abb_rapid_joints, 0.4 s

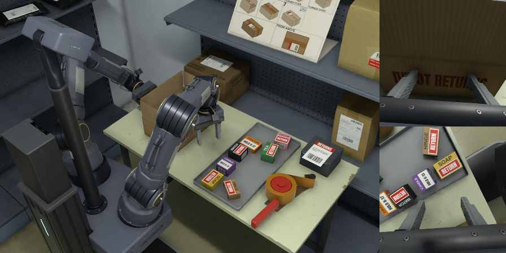R joints -4 10 12 108 -26 75 141, 373 -207 166, -5 -9 -99, -91 42 1, 64. L joints 29 46 8 89 46 77 43, 487 165 77, 1 -97 -24, -100 -1 -1, 90. Torso joints 361. Base. Camera -490 -941 1218, 54 52 -66, 66 -75 -5
T_ROB_R: MoveAbsJ [-4.0,9.9,11.9,107.7,-26.4,74.7,141.3], vmax, fine, tool0;
T_ROB_R: g_MoveTo 64.3;
T_ROB_L: MoveAbsJ [28.8,45.9,7.7,89.4,46.2,77.3,43.4], vmax, fine, tool0;
T_ROB_L: g_MoveTo 90.4;
Set_torso [360.6];
Set_base [0.0,0.0,0.0];

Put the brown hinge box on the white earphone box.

T_ROB_R: MoveAbsJ [7.6,5.9,2.2,116.4,-29.0,62.3,133.6], vmax, fine, tool0;
Set_base [-0.1,0.1,0.0];
